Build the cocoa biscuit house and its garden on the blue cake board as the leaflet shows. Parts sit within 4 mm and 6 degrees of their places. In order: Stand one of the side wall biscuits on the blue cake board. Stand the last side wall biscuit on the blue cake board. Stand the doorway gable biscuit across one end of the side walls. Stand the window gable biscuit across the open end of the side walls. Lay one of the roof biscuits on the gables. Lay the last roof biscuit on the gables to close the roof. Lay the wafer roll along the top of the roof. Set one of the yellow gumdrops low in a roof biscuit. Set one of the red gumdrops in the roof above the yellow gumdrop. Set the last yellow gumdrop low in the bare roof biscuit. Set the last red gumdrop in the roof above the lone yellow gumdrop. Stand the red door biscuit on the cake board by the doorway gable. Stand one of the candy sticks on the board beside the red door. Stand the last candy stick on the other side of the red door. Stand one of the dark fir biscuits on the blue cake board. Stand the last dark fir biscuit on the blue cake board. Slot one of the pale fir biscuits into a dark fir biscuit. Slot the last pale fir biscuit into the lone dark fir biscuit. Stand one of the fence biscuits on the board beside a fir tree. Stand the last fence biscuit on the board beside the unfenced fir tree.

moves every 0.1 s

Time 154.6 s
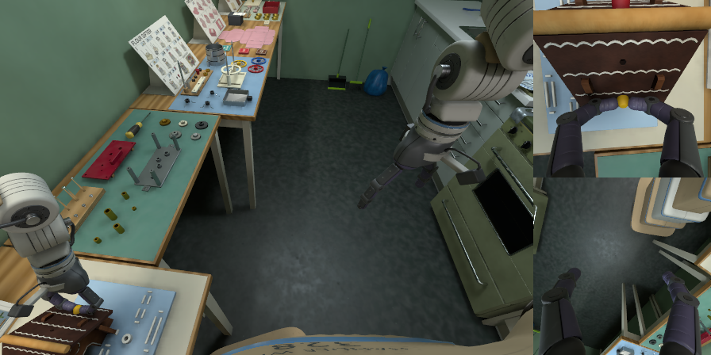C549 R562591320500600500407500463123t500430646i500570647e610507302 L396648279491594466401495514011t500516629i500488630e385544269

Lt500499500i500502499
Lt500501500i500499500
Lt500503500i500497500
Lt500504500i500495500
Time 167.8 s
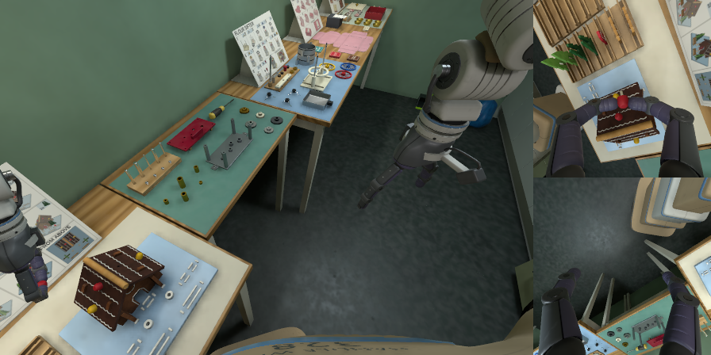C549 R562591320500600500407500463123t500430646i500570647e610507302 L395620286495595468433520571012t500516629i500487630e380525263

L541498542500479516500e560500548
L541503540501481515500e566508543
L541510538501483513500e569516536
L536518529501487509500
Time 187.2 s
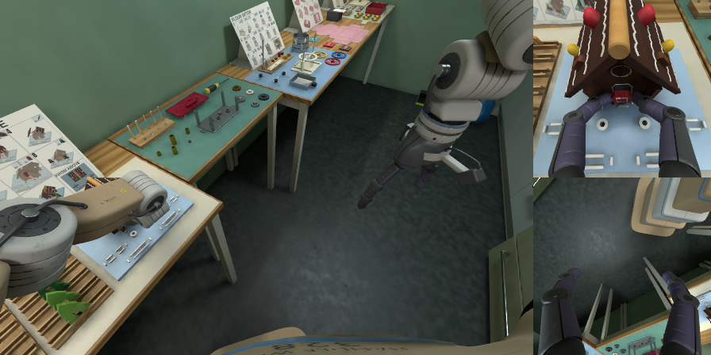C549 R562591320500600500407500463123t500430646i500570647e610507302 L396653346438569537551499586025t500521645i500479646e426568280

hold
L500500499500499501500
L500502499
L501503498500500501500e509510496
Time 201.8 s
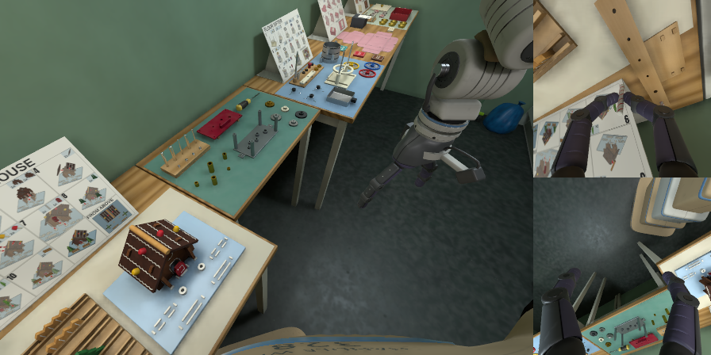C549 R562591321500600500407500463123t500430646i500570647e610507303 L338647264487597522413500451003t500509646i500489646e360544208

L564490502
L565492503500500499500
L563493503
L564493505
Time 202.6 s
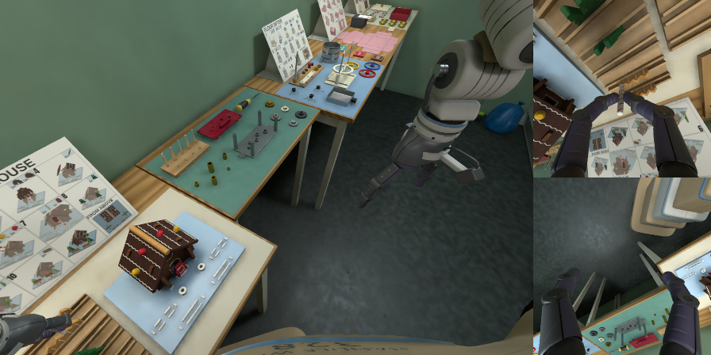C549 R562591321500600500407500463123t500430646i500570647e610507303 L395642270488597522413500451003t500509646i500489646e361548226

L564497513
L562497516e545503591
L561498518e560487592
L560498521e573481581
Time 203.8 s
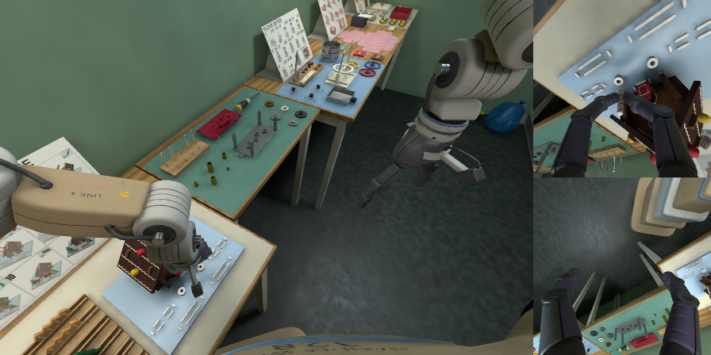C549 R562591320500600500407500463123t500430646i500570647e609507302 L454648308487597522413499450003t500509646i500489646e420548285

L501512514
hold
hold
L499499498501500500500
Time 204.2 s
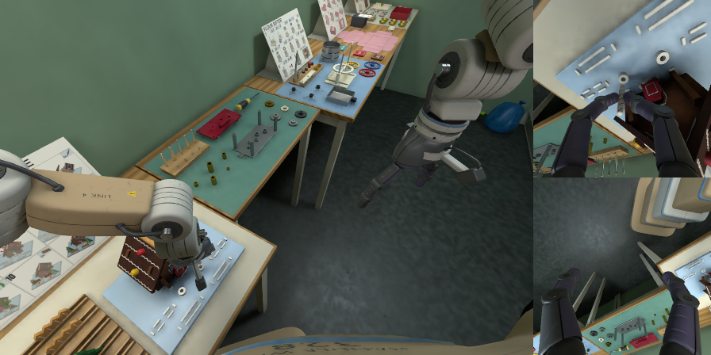C549 R562591320500600500407500463123t500430646i500570647e610507302 L455651310487597523413500451003t500509646i500489646e422550285

L499499499
L499500498500501499500
L498500497499501497500
L498500495498501496500
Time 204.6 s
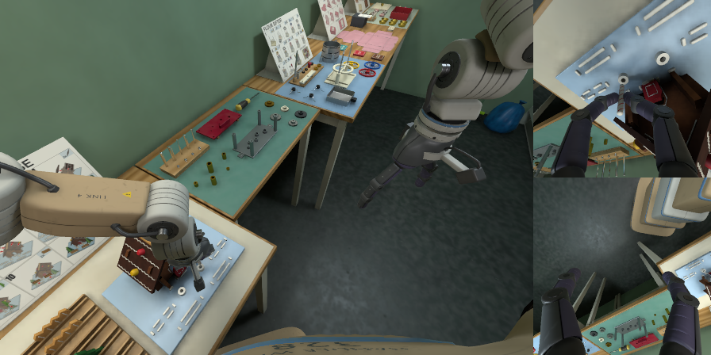C549 R562591320500600500407500463123t500430646i500570647e609507302 L454651310490597522413502451003t500509646i500489646e420551285

L498500495498501496500
L498501496498501496500
L498503497
L499503498499500499500
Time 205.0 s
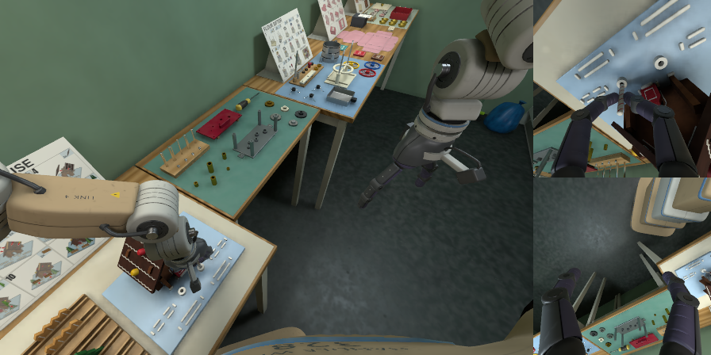C549 R562591320500600500407500463123t500430646i500570647e610507302 L454652309494598520412504452003t500509646i500489646e417551284

L499502499
L500502499
hold
L499501498
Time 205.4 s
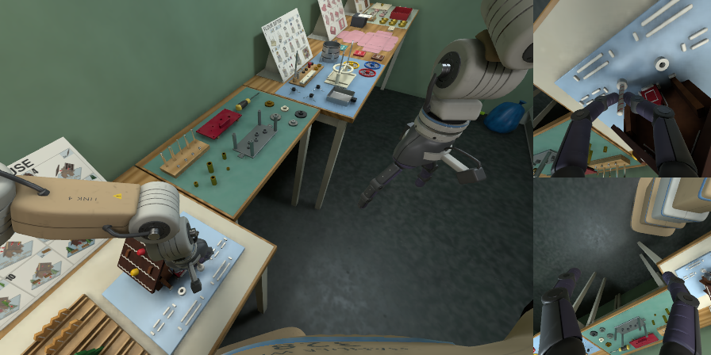C549 R562591320500600500407500463123t500430646i500570647e610507302 L454653309494598519412504452003t500509646i500489646e417552284

L499502499
L499503499
L500503498
L500503498
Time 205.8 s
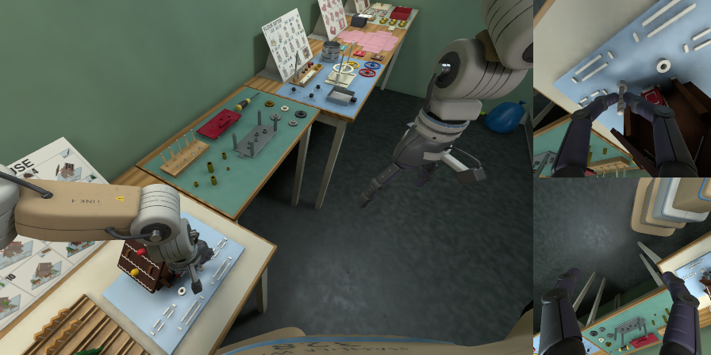C549 R562591320500600500407500463123t500430646i500570647e610507302 L454655309494598519412504452003t500509646i500489646e417553284

L499503499
L499503499
hold
hold
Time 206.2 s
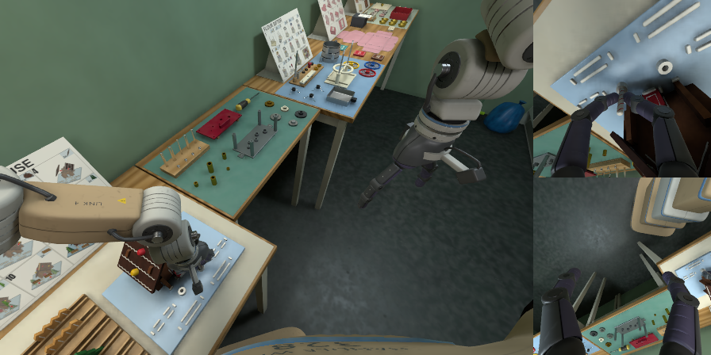C549 R562591320500600500407500463123t500430646i500570647e610507302 L454656309494598519412504452003t500509646i500489646e417554284

hold
L499499499
hold
hold
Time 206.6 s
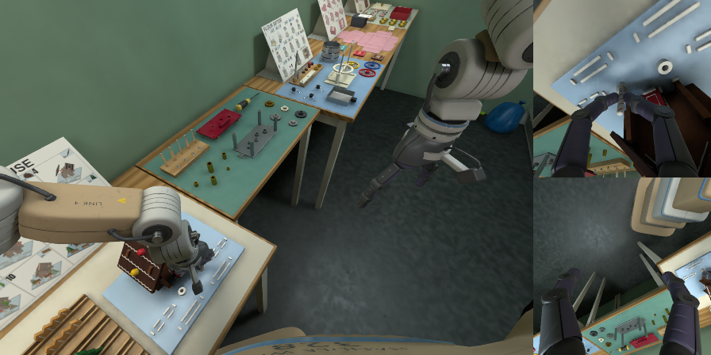C549 R562591320500600500407500463123t500430646i500570647e610507302 L454656309494598519412504452003t500509646i500489646e417554284

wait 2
Lt500497499i500505499
Lt500499500i500501500
Lt500502500i500498500
Lt500504500i500496500
L499499499t500509500i500493500
hold
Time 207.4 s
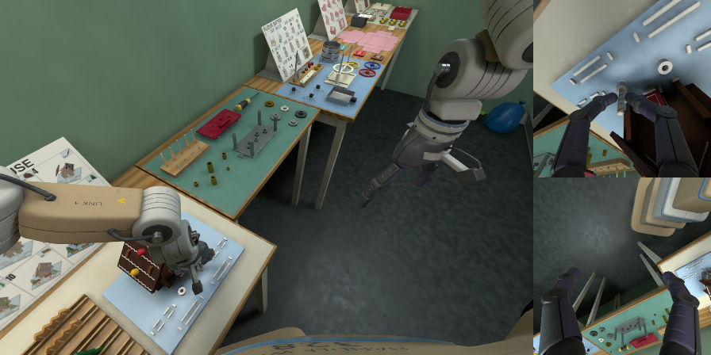C549 R562591320500600500407500463123t500430646i500570647e610507302 L454657309494598519412504452013t500514646i500485647e417554283

Li500497500
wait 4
L499498498
L498499498
L497499498
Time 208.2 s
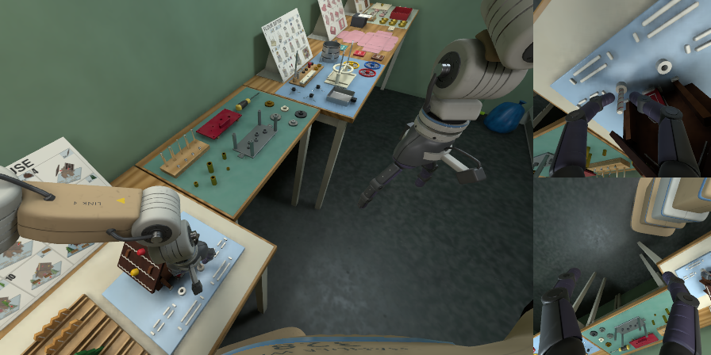C549 R562591320500600500407500463123t500430646i500570647e610507302 L454656309494598519412504452021t500519646i500481647e417554283

hold
hold
L500497498
L500486498
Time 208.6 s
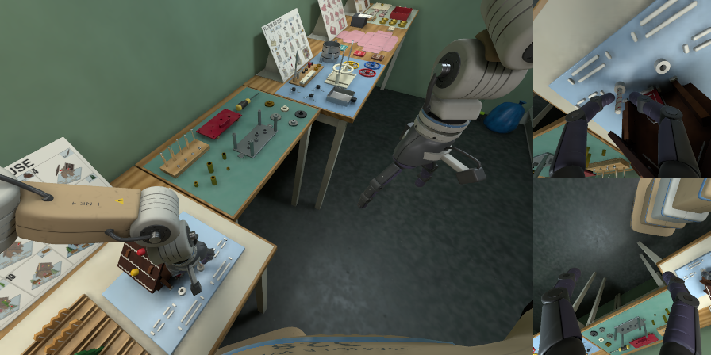C549 R562591320500600500407500463123t500430646i500570647e610507302 L454656308494598519412504452021t500519646i500481647e417554283

L498473497
L492460490
L485453482
L475459471e470469493
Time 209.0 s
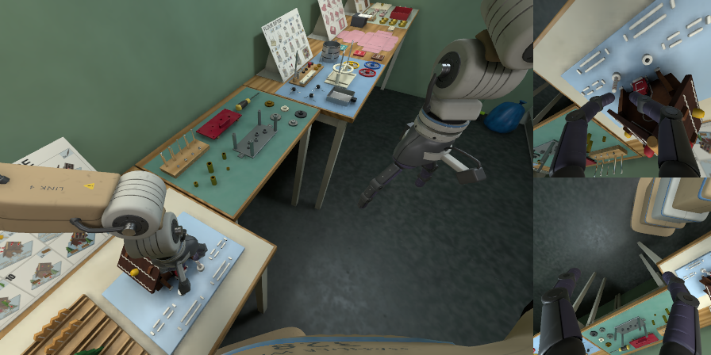C549 R562591320500600500407500463123t500430646i500570647e610507302 L451641305494598520412505452021t500519646i500482647e410544283

L465469461e464475487
L458481455e459484482
L456491455e457494476
L454498455e453500471
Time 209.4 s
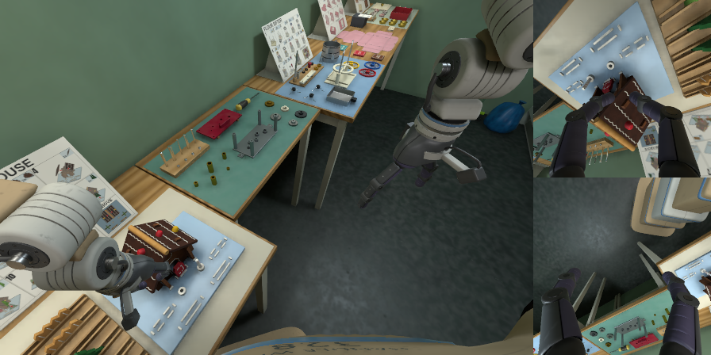C549 R562591320500600500407500463123t500430646i500570647e610507302 L435632288495598520412505452021t500519646i500482647e393537276

Re499501501 L452502455e450504461
L450505456e449507450
L450508458e448510437
L451508461e449513419
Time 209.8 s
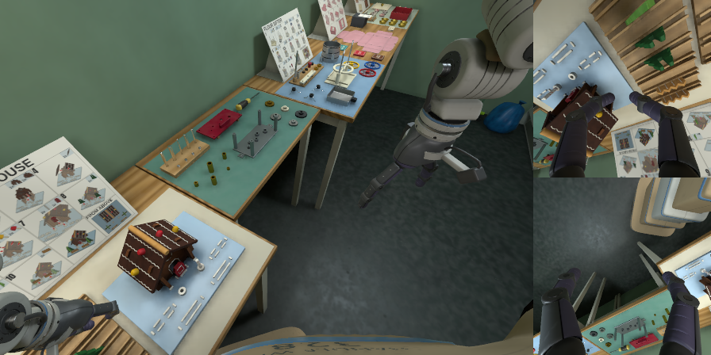C549 R562591320500600500407500463123t500430646i500570647e610507302 L414634270495598519412505452021t500519646i500482647e372539254

L449510463e458515402
L446511466
L446511468500500500500
L445510471
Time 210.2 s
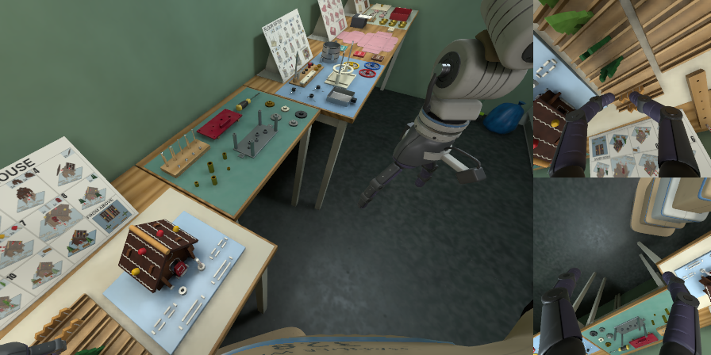C549 R562591321500600500407500463123t500430646i500570647e611507302 L393640256495598519412505452021t500519646i500482647e360543213

L443511473
L441511477
L440510481500500501500
L439508486500496501500e506500485
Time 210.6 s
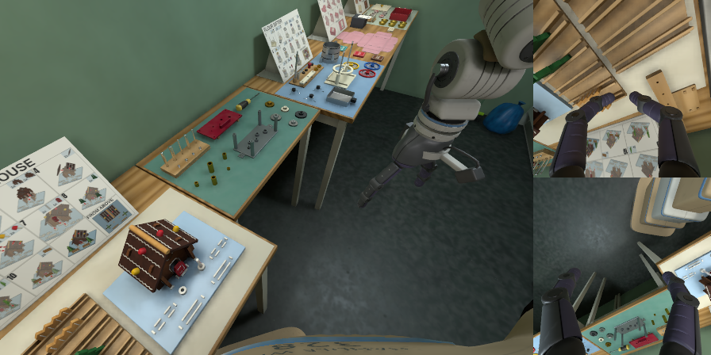C549 R562591321500600500407500463123t500430646i500570647e610508303 L368645247495598519413505452021t500519646i500482647e363541191

L439507492500492502500e501503498
L441505499500488502500
L440503505500485502500
L441501512499483503500
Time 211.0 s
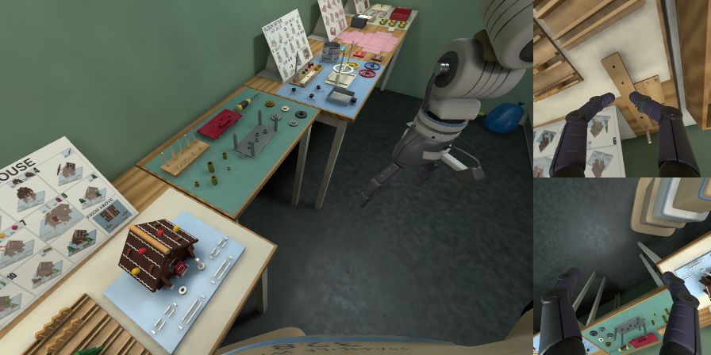C549 R562591321500600500407500463123t500430646i500570647e610507303 L342648246491598518421504439021t500519646i500482647e363542194

L442499520500482504500
L446496528500482504500
L451495533500483503500
L458495538500485503500
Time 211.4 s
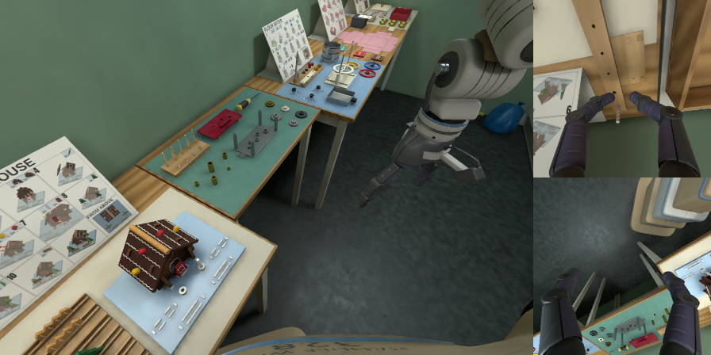C549 R562591321500600500407500463123t500430646i500570647e611507303 L320647254485598515437502423021t500519646i500482647e360545214

L464497540501487503500
L477502531501492503500
L489506520
L497505510
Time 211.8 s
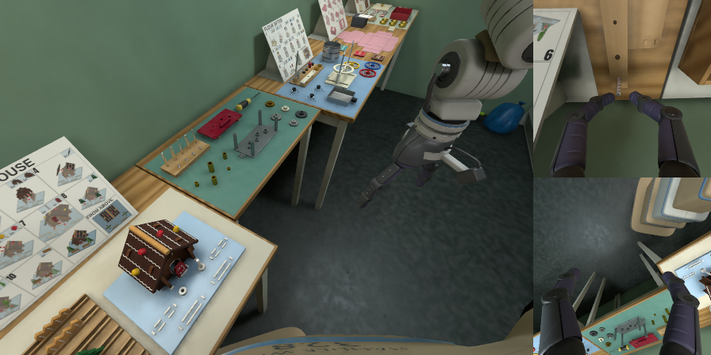C549 R562591320500600500407500463123t500430646i500570647e611507302 L306648268480597513449501414021t500519646i500482647e365553235

hold
hold
hold
hold
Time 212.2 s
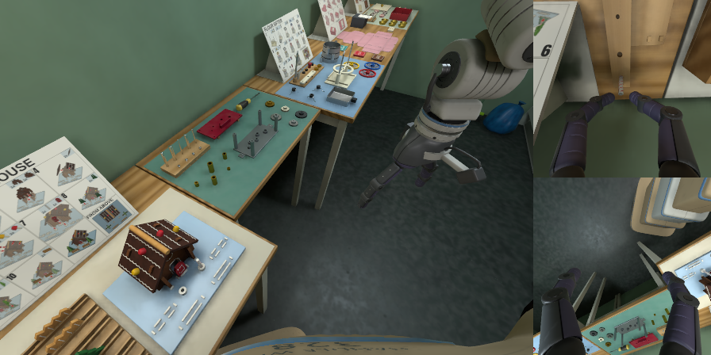C549 R562590321500600500407500463123t500430646i500570647e611507302 L306649270479597513449501414021t500519646i500482647e365554237

hold
hold
L504497500
hold
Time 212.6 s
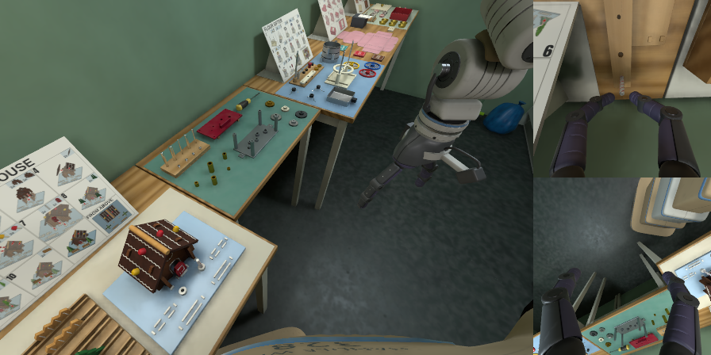C549 R562591320500600500407500463123t500430646i500570647e611507302 L306649270479597513449500414021t500519646i500482647e365554236

hold
hold
L502505499
L502513499500499501500
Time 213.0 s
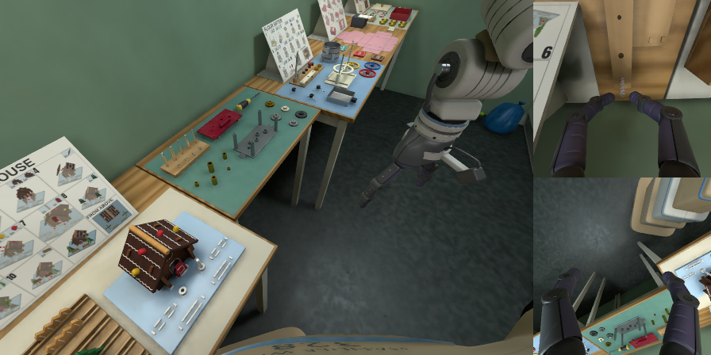C549 R562591321500600500407500463123t500430646i500570647e611507302 L306650270479597513449501414021t500519646i500482647e365555237

L502516499
L502514500e510519511
L501511499e511519510
L502509499e510518509
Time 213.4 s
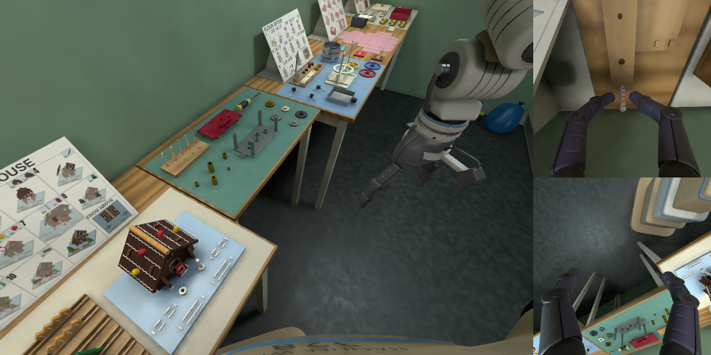C549 R562591320500600500407500463123t500430646i500570647e611507302 L306657270479597513450500414021t500519646i500482647e369562240

L502504499e507512505
Le503504503
L502497499500500500500
L502498499
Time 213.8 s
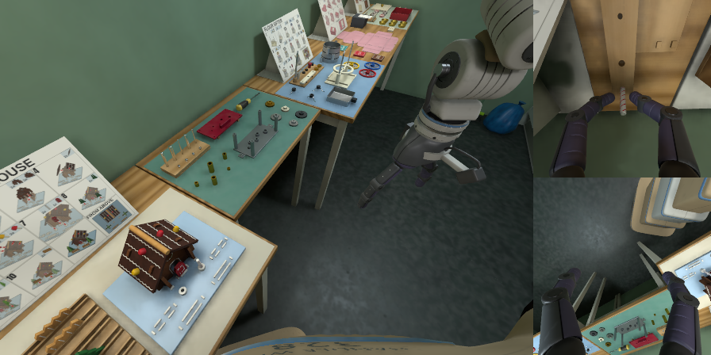C549 R562591320500600500407500463123t500430646i500570647e611507302 L306658270479597512450500414021t500519646i500482647e371565242

hold
hold
Lt500494500i500505500
hold
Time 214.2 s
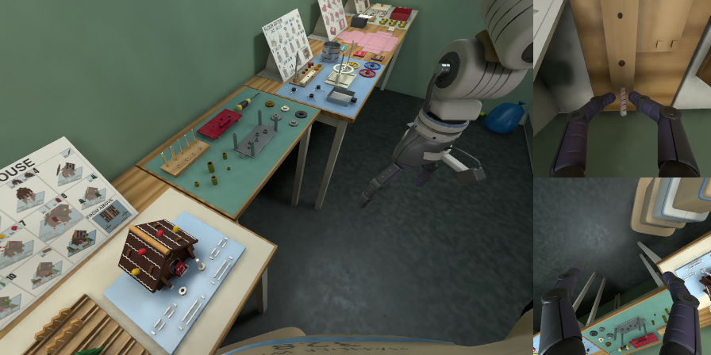C549 R562591320500600500407500463123t500430646i500570647e611507302 L306659270479597512450500414015t500516646i500484647e371566242

L502497498t500494500i500505500
Lt500494500i500506500
Lt500494500i500505500
Lt500494500i500506500
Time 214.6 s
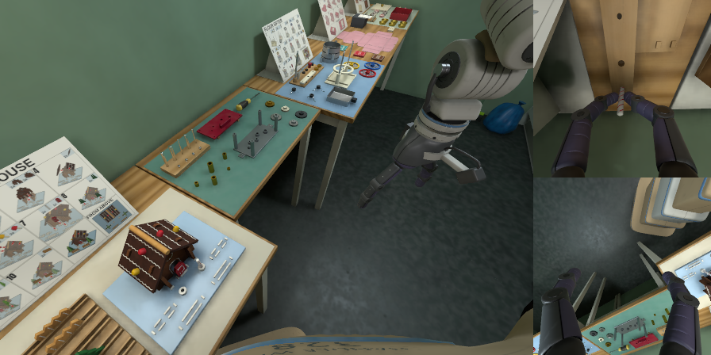C549 R562591320500600500407500463123t500430646i500570647e611507302 L306658270479597512450500414005t500510647i500488648e371566242

Lt500497499i500505498
Lt500495497i500510495
hold
Lt500492497i500511496
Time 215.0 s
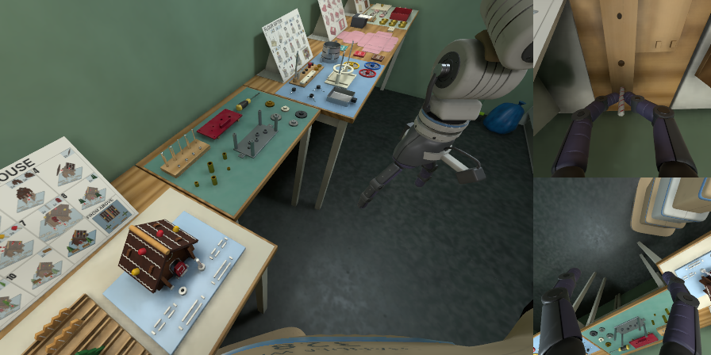C549 R562591320500600500407500463123t500430646i500570647e611507302 L306658270479597512450500414003t500510646i500489647e371566242

L502496499
L502487498
L503477495
L511473486
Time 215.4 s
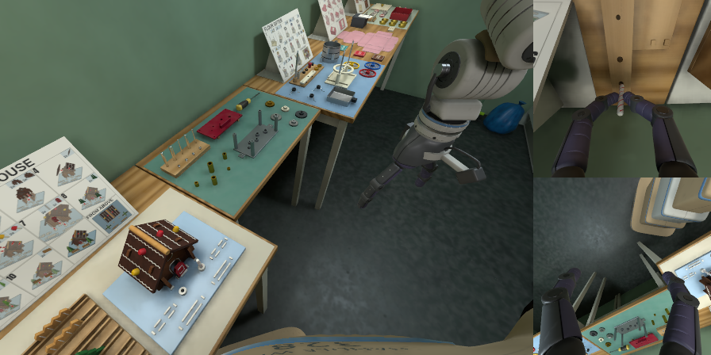C549 R562591320500600500407500463123t500430646i500570647e611507302 L307653269478597513450500413003t500509647i500489647e367559238

L522474477
L537476476
L551478479
L558481487
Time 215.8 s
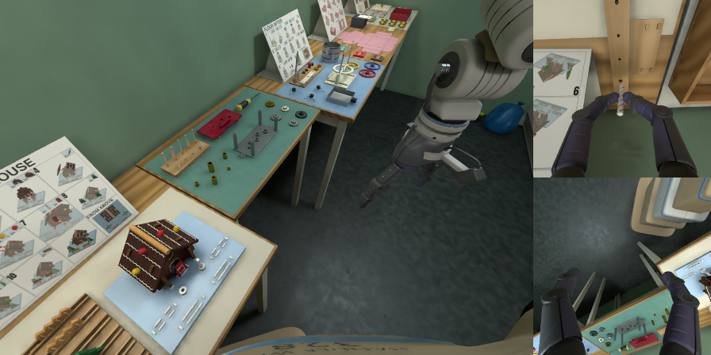C549 R562591321500600500407500463123t500430646i500570647e611507303 L323644261477597513450500414003t500509647i500489647e360545214

L561483493
L561485499
L560486503
L559487507
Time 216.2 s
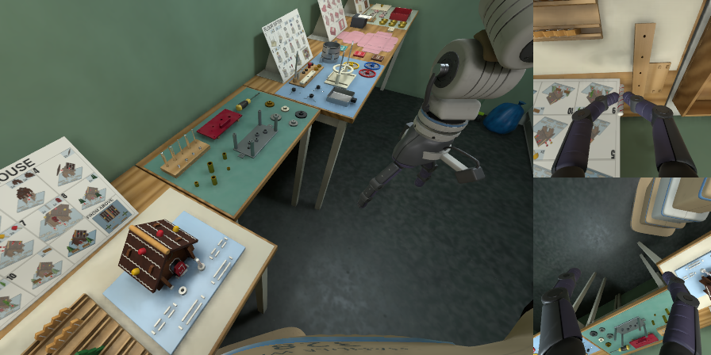C549 R562591321500600500407500463123t500430646i500570647e610507303 L347637261477597513450500414003t500509647i500489647e360542205

L560488508
L561488511e498499532
L560489513
L559489514
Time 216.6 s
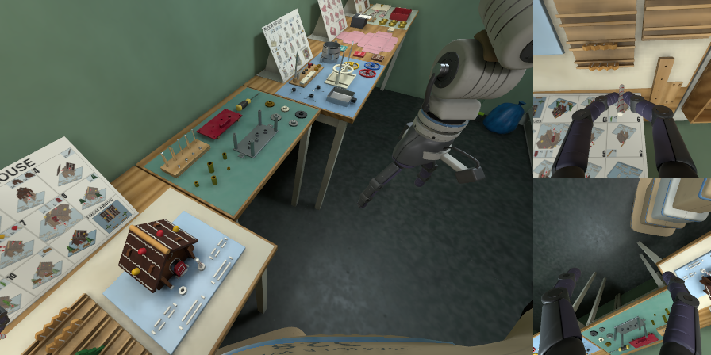C549 R562591321500600500407500463123t500430646i500570647e610507303 L372632267478597514449500414003t500509647i500489647e360542216

L560491515e510495567
L561492517e519485580
Re499501501 L559492517e532474584
L559493518e545473583
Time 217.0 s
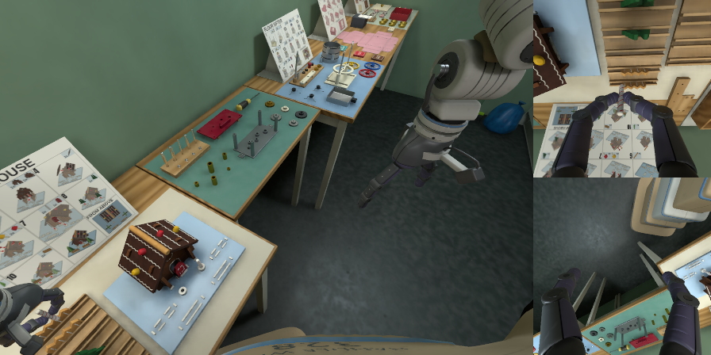C549 R562591321500600500407500463123t500430646i500570647e610508302 L394630273478597513449501414003t500509647i500489647e367536246

L558495518499501500500e553478573
L557497519499505499500e557484559
L556500520499510499500e555492546
L555505520499516499500e549503535
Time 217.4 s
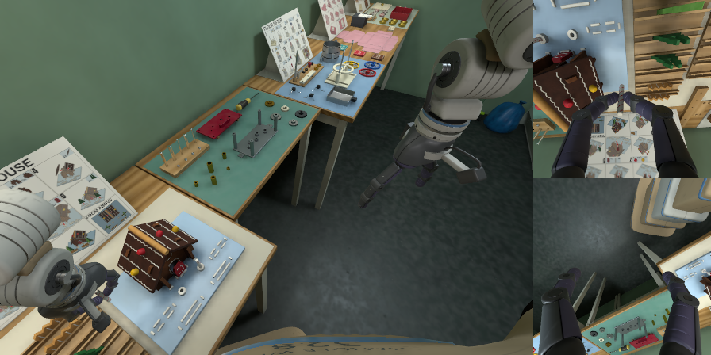C549 R562591320500600500407500463123t500430646i500570647e610508302 L420629283479597514441499419003t500509647i500489647e390529273

L555510521500520499500e546512528
L551518520501522499500e542519522
L545525518501521499500e535523516
L534533514501518500500e524532510
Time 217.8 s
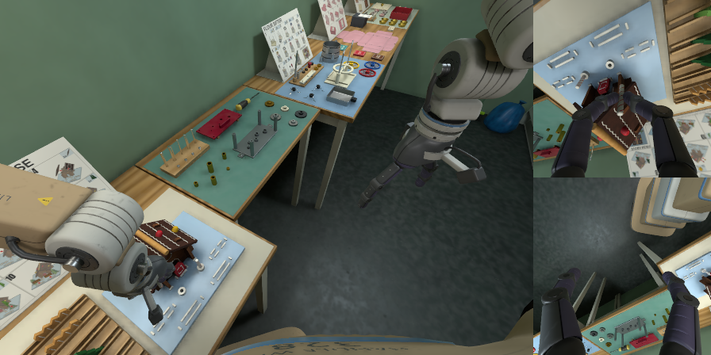C549 R562591320500600500407500463123t500430646i500570647e610507302 L439636291484597519422499438003t500509647i500489647e409536283

L522537510501515500500e514537503
L511532505501510500500
L503523501
L499512499
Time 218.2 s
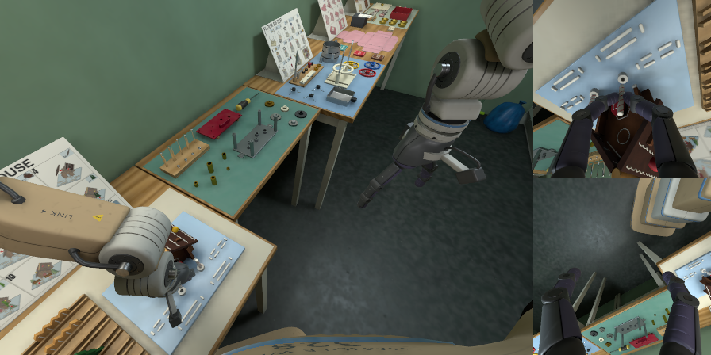C549 R562591320500600500407500463123t500430646i500570647e610507302 L446650294486597521413499450003t500509647i500489647e414548284

L499503498501501499500
hold
hold
hold
hold
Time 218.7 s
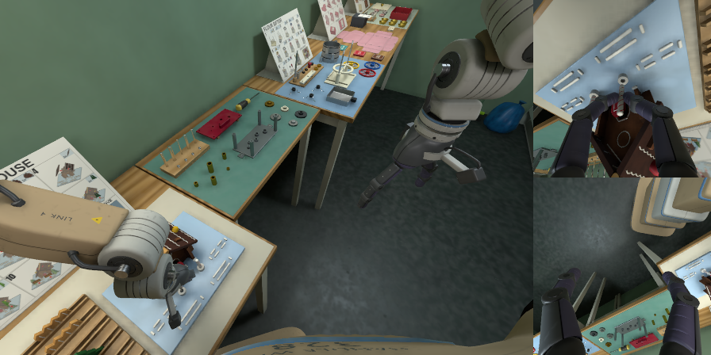C549 R562591320500600500407500463123t500430646i500570647e610508302 L446651294487597522413500451003t500509647i500489647e413549284

L498499499
L497500499
hold
hold
hold
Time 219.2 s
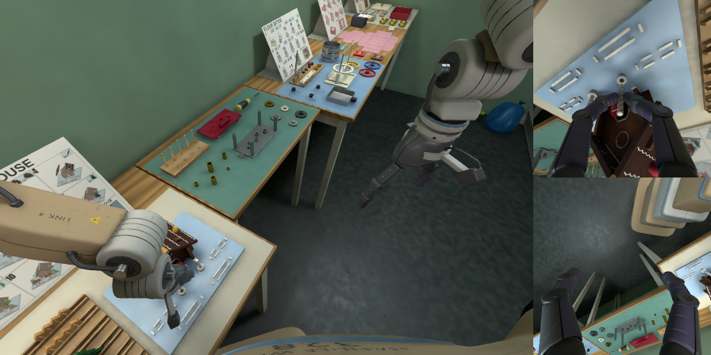C549 R562591320500600500407500463123t500430646i500570647e610508302 L445651294487597522413500451003t500509647i500489647e413549283

L499499497501500499500
L499500496502500497500
L499502495502500496500
L499503495501501497500
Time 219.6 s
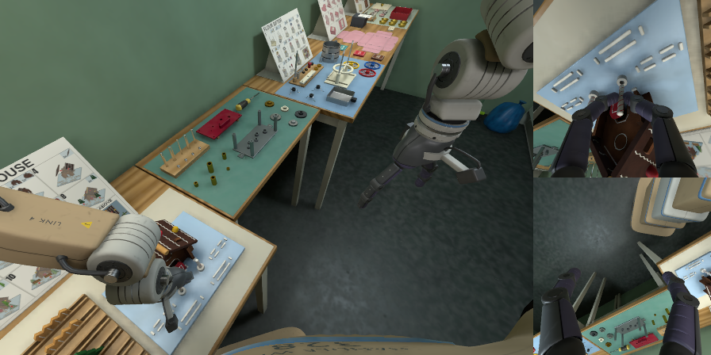C549 R562591320500600500407500463123t500430646i500570647e610508302 L445652293490597524413504451003t500509647i500489647e410550282

L499503497
L499502498
L500502499
L500502499
